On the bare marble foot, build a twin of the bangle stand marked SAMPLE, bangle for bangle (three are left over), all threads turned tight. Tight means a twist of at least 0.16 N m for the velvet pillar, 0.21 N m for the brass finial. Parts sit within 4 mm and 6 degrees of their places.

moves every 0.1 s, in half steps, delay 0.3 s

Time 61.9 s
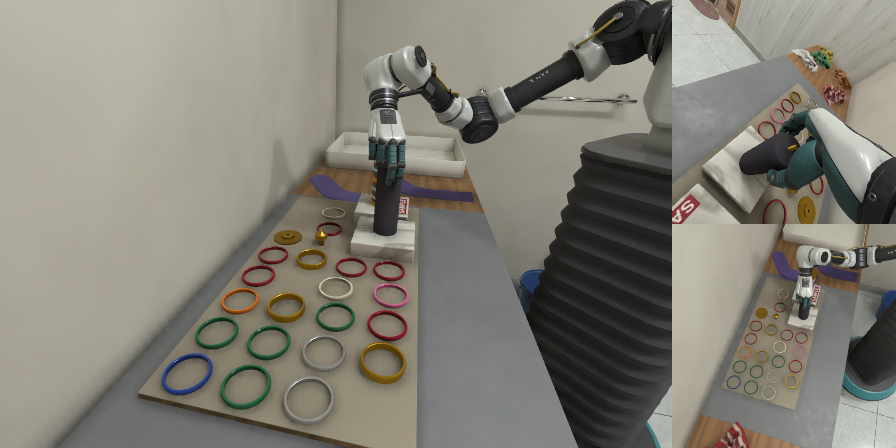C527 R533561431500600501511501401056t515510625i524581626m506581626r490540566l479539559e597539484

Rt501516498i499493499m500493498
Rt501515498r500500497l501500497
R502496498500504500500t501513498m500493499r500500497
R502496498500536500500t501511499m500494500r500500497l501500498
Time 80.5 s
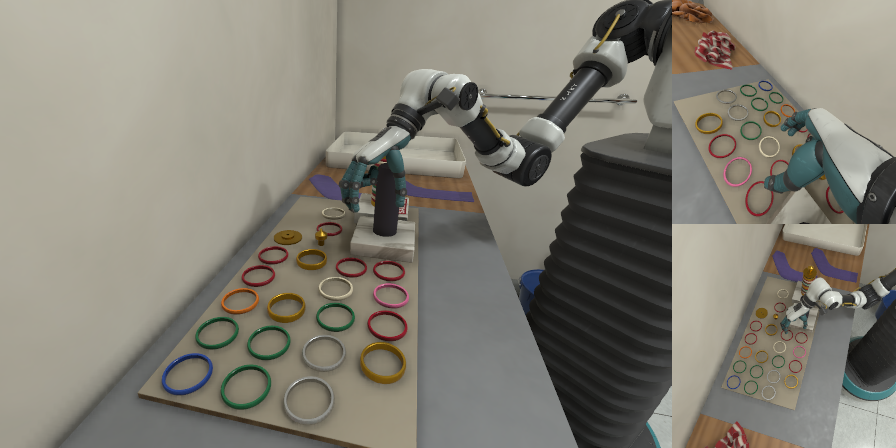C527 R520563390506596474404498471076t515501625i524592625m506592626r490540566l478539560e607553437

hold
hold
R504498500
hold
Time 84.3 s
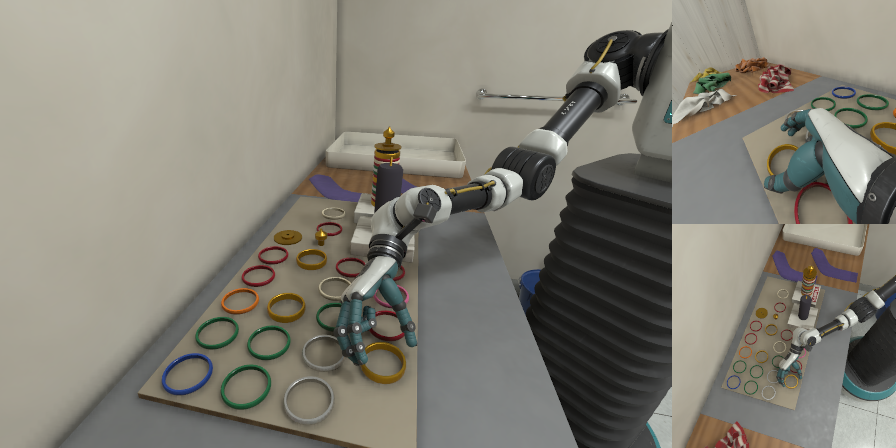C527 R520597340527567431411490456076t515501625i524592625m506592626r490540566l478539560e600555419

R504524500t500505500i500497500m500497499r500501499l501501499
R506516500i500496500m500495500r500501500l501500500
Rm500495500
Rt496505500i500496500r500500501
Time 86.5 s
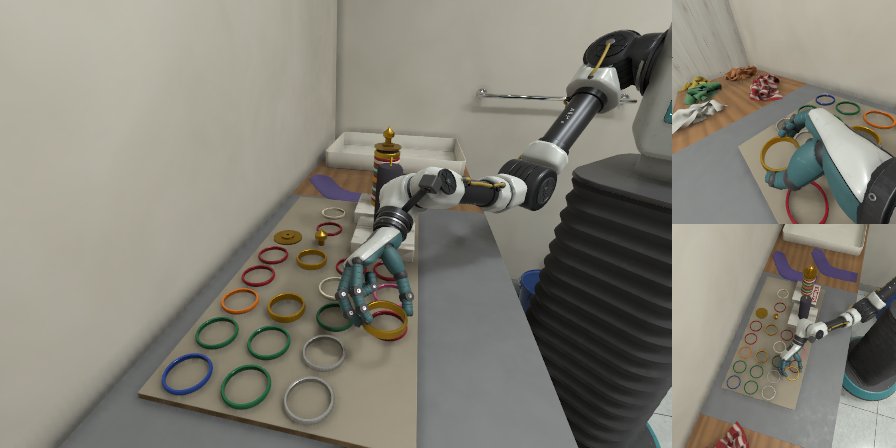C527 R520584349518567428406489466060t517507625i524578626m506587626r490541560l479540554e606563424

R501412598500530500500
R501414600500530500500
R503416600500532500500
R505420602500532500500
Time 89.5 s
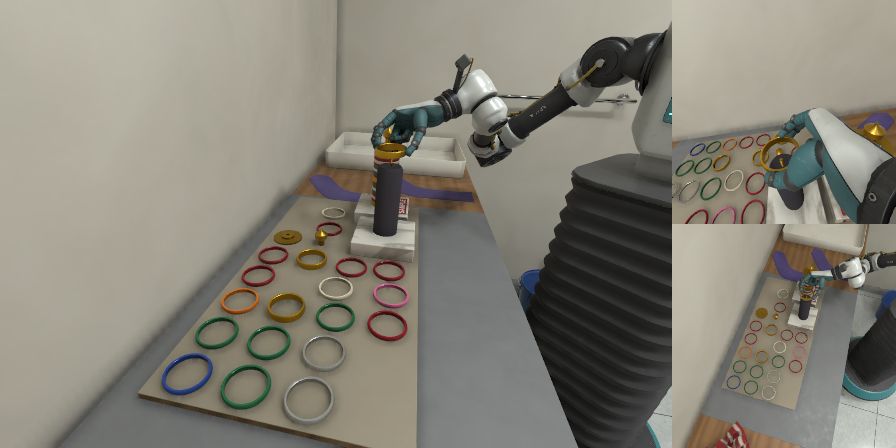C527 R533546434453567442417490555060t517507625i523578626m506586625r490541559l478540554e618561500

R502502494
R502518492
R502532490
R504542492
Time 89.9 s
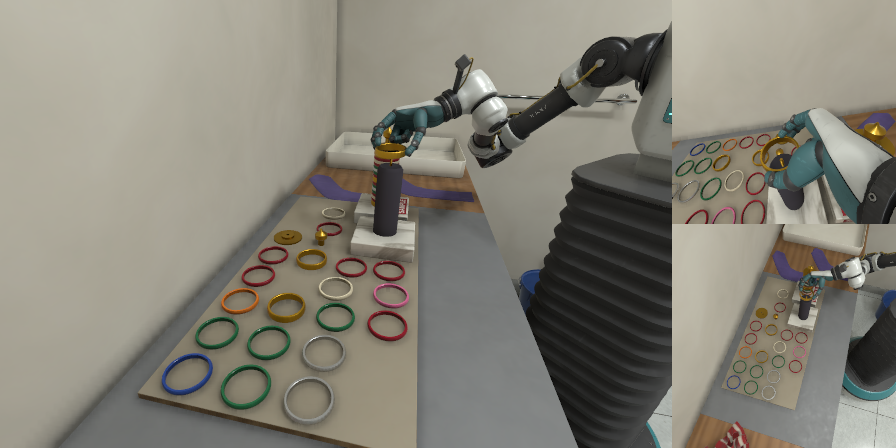C527 R533546433453567442417490555060t517507625i523578626m506586625r490541559l478540554e618562499

R502542496
R502546498
R502552498
R502562496
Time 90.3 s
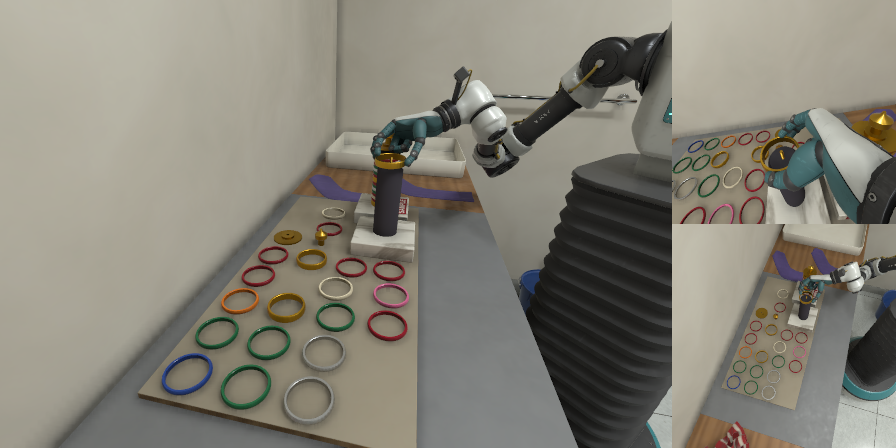C527 R533552432453567442417490555060t517507625i523578626m506586625r490541559l478540554e622567495

R502576498
R502584496t497503500
R502596498i498495500
R496616498i494493500
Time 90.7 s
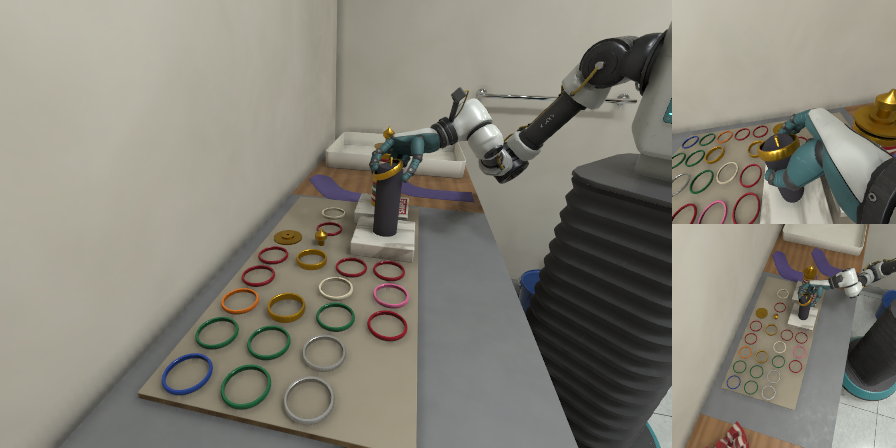C527 R533562433453566442417489555058t518510625i524581626m506586625r490541559l478540554e629571493

R488616499
R486500497500500496500
Ri478485504
hold
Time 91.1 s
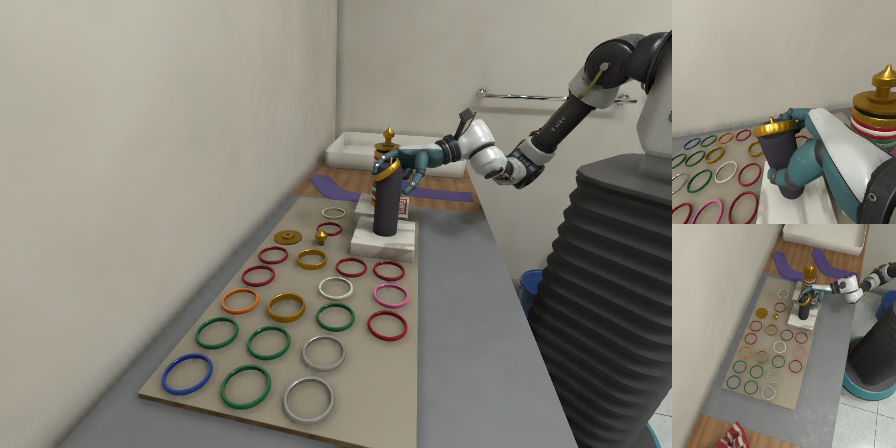C527 R535568432447561442418481554061t515513625i543591622m506586625r490541559l478540554e638575491

Rt500503499i493491500m500497500
R506510500i495493500
R506494498500500502500t500503500
hold
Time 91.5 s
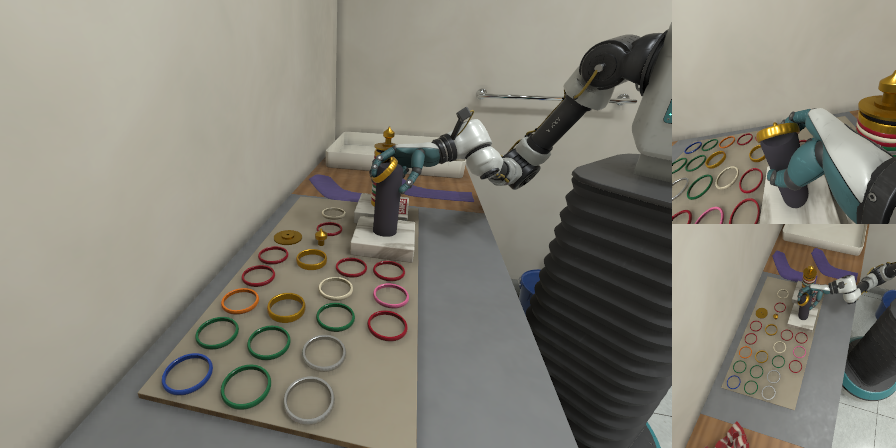C527 R533565432446560441418480554057t515511625i528582625m506583625r490541559l479540554e637575491

hold
R504494500t500503500i496492500
Ri497493500
R504496498500500500500
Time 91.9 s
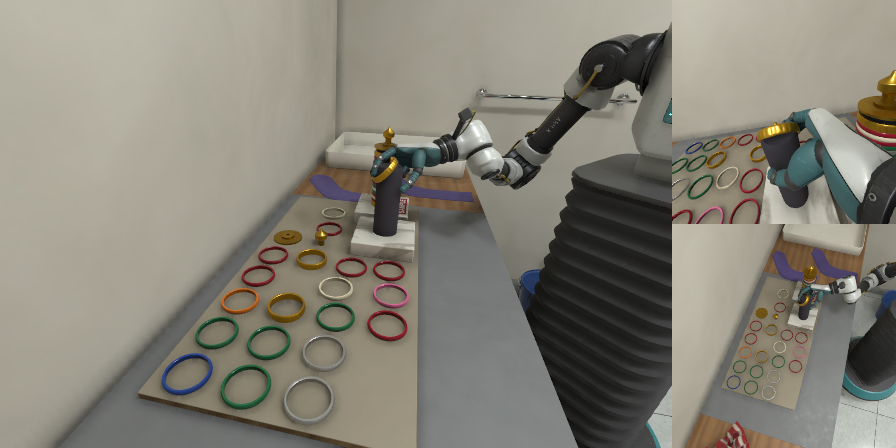C527 R533565432445560441419478554056t515512624i527583625m505583625r490541559l479540554e638575491

hold
hold
hold
Ri497494500
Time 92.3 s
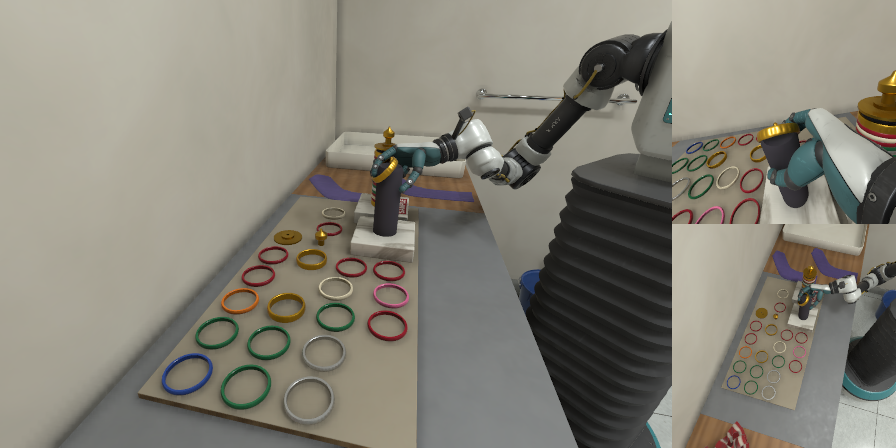C527 R533565432446560441418478554056t515512625i527583626m505583625r490541559l479540554e638575491

Rt500501500i499497500m501499500
Rt500499500i500501500m500501500
Rt500497500i500503500m500503500
Rt500495500i500505500m500505500
Rt500490500i499510500m501510500r500500502l500500502
Ri498510499m502509499l500500503
Ri497510499m502507499
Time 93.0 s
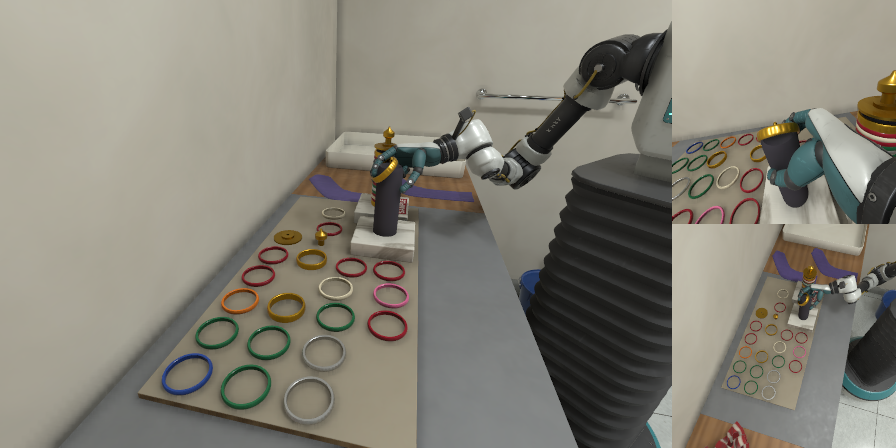C527 R533565432446560441418479554060t515510625i527585626m505586626r490541559l479540554e638575491

Ri496508499m501501500r500500502
Ri496508499m500498500l500500502
Ri496508499r500500502
Ri496508499m501497500r499500502
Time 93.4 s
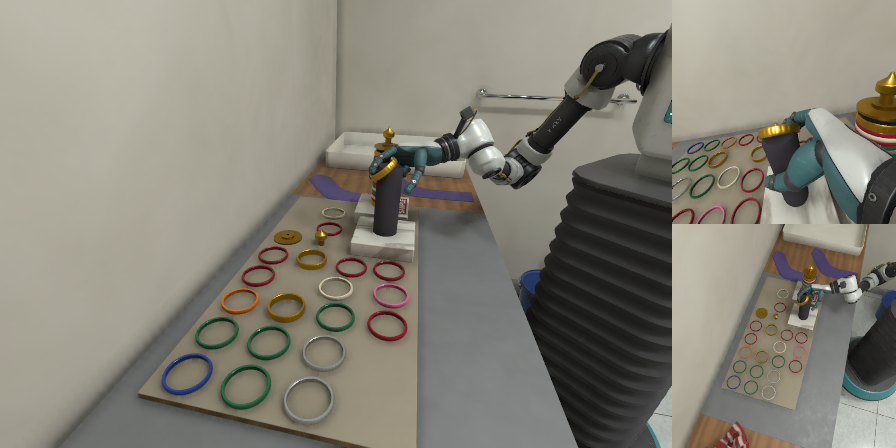C527 R534564431445559441418478554076t515502625i526590626m506595625r490541561l478540557e638575491

Rm501497500
Ri496509498r500500502l501499501
R498506502m501497500
R498512506i497510498m502496500r500499501
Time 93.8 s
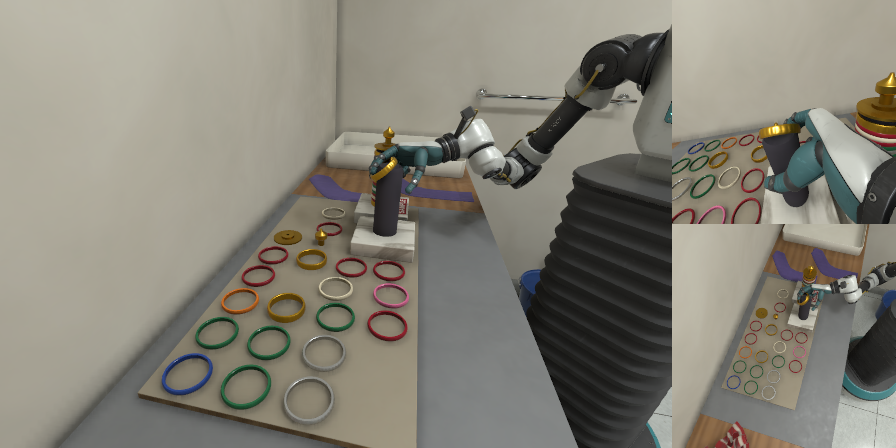C527 R534564431445559441418478553077t515501625i524591626m505595625r490541564l478540558e638575492

R501516512r500499501
R501512514i497512498
R499508514
R499504514i496513497
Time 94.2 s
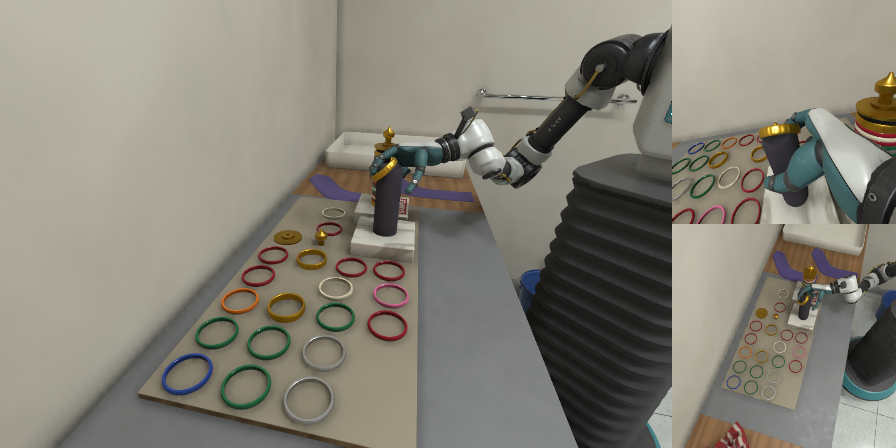C527 R534565432445559441418478553075t515501625i524590626m506593625r490540566l479539559e639574494

R499506512i496513497
R498500506
Ri501494502m499501500
Ri501491502
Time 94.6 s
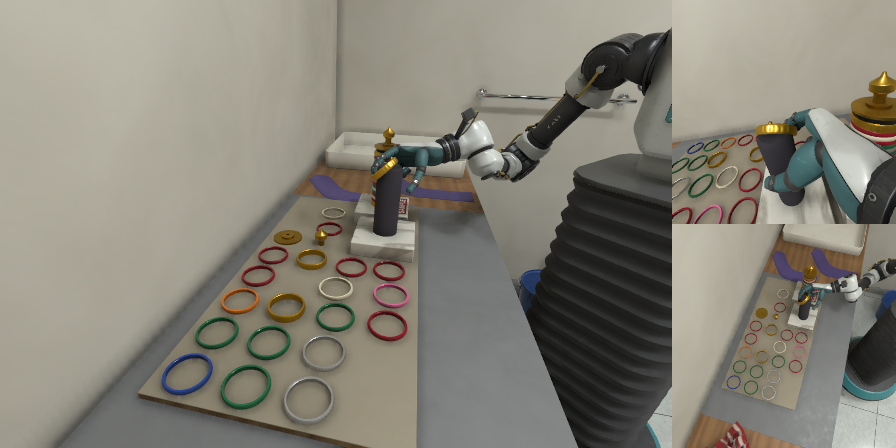C527 R535565434445559441418477553078t515501625i523596625m507591625r490540566l479539559e638571498

Ri502491502
Ri502496501m500501500
Ri502498500
Ri501498500
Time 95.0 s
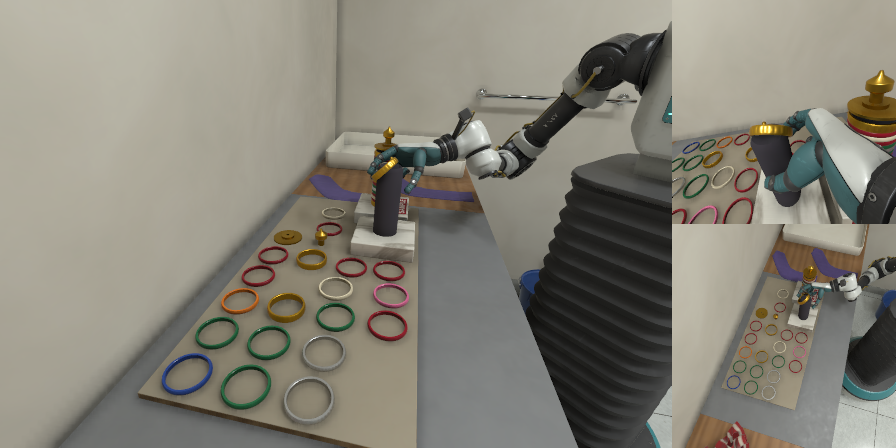C527 R534566435446560441418479554078t515501624i522597625m507592625r490540566l479539559e638570500

Ri501498500
Rt500496500i500502501m500504500
Rt500491500i500507501m500509500
Ri500507500
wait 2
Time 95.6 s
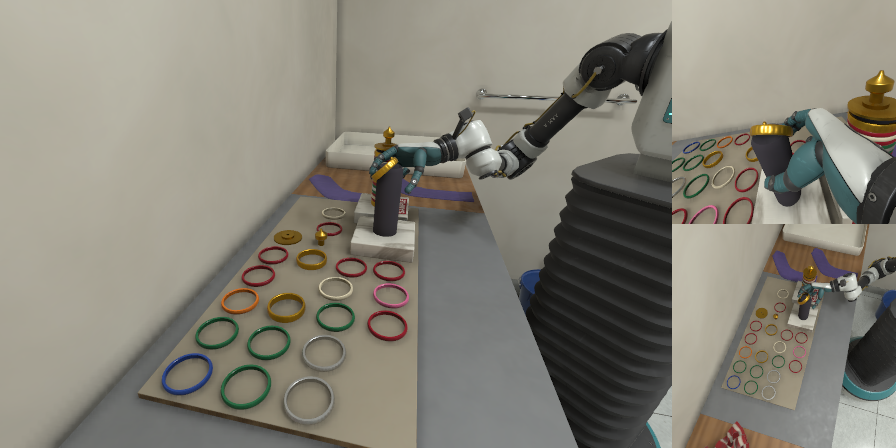C527 R534566435446560441418479554081t515499625i524595626m506594625r490540566l479539559e638570499

R500490498500502498500
R500482498498506496500
R500468498494512490500i499500500
R500462496491518486500
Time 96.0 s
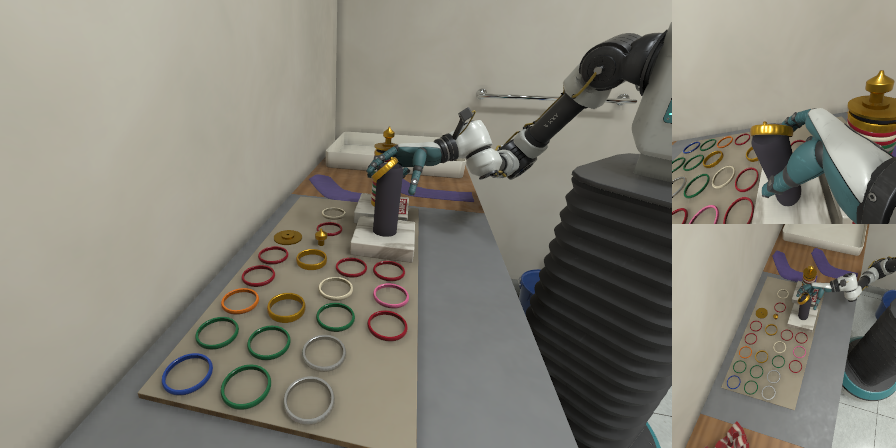C527 R534566435446560441419479554094t515492624i524601625m506601625r490540566l479539559e638570499

R498458496491522482500
R496458494489524481500
R492462496487518473500
R490466498484510465500
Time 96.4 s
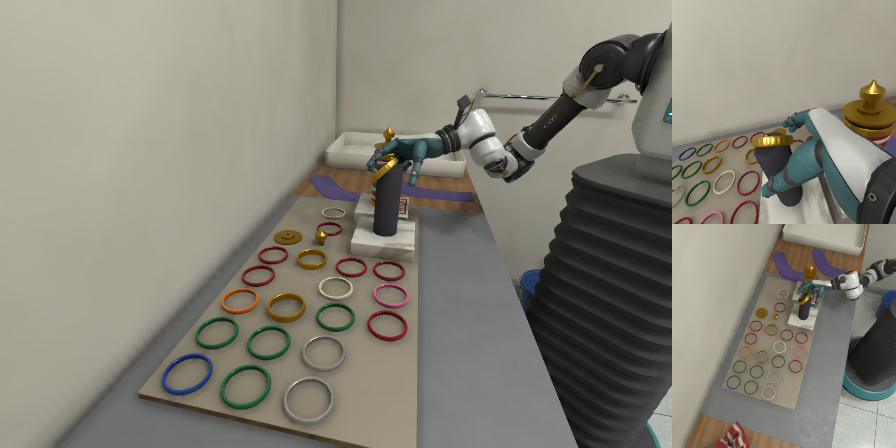C527 R534560435444561444423488563094t515492624i523601625m506601625r490540566l479539559e633573492

R486472503482502461500
R484478503482500459500
R482484503482500459500
R480488501482500459500t500503500i500496500m500496500
